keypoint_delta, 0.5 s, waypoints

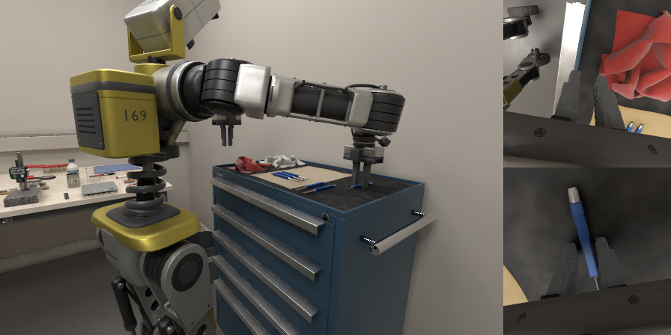R 355 204 755, 0 100 0, 52 0 -85, 22. L -100 97 983, 0 100 0, 83 0 56, 16. Base. Camera 614, 0 20 98, 100 0 0

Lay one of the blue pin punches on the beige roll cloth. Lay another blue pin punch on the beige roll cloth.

R500476500510499482488499519 B500500500
